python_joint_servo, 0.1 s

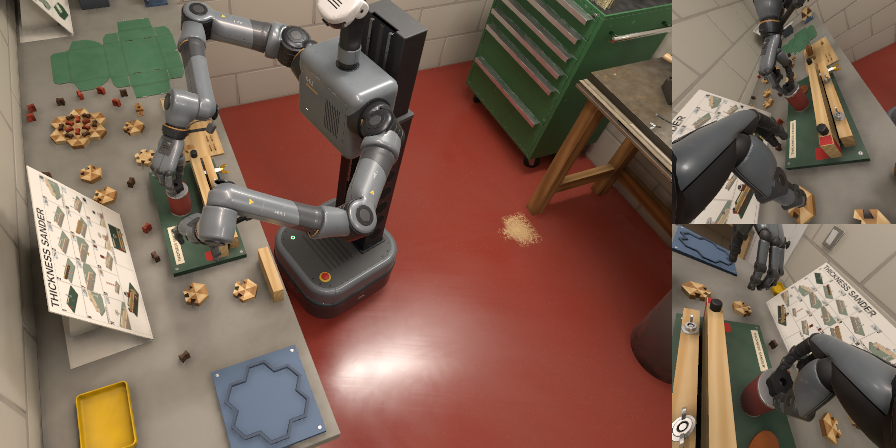R joints 91 62 -82 113 72 -53 49, 602 -28 124, 2 2 -100, 86 52 2, 14, tips 13 27 123, 26 71 125, 6 44 69, -13 40 61. L joints 63 52 -27 78 99 -94 -45, 640 215 155, 0 -1 -100, -17 99 -1, 76, tips 16 0 124, 28 -92 125, 6 -93 125, -17 -93 121. Torso joints 547. Base. Camera 880 947 1230, -41 -45 -80, -80 59 8
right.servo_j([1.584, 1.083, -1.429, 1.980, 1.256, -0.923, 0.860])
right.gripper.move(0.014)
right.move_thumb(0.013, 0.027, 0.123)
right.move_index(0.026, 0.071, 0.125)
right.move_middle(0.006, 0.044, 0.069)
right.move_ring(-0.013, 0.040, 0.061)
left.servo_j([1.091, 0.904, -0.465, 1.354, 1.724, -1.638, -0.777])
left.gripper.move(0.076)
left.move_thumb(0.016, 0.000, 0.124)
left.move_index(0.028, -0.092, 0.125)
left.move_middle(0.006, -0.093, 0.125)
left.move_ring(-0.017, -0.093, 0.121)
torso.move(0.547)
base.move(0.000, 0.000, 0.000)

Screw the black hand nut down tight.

right.servo_j([1.623, 1.024, -1.472, 2.013, 1.080, -1.171, 1.370])
right.gripper.move(0.000)
right.move_thumb(0.022, 0.063, 0.107)
right.move_index(0.022, 0.029, 0.104)
right.move_middle(0.006, 0.044, 0.067)
right.move_ring(-0.013, 0.040, 0.059)
left.servo_j([1.094, 0.901, -0.467, 1.354, 1.722, -1.637, -0.774])
left.move_index(0.028, -0.093, 0.125)
left.move_ring(-0.017, -0.094, 0.121)
